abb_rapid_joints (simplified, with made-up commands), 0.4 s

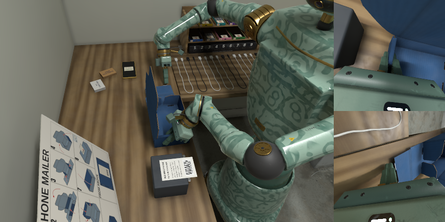R joints -15 81 0 96 134 -74 22, 367 -442 27, 9 52 -85, 15 84 52, 0. L joints 83 1 -103 90 64 -86 -62, 502 -90 36, 54 -14 -83, -18 -98 5, 9. Torso joints 297. Base. Camera 717 423 766, -27 -65 -71, -93 36 3
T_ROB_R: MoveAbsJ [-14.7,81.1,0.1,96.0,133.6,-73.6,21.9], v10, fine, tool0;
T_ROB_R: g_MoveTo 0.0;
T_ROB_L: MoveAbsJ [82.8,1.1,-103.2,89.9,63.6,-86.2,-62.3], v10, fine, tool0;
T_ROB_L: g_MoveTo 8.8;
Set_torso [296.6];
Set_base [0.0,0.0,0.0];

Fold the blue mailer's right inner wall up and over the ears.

T_ROB_R: MoveAbsJ [-14.1,80.9,-0.5,95.9,133.3,-73.8,22.1], v10, fine, tool0;
T_ROB_L: MoveAbsJ [81.9,4.6,-102.1,92.4,60.5,-81.1,-62.8], v40, fine, tool0;
T_ROB_L: g_MoveTo 4.3;
Set_base [0.0,-0.1,0.0];
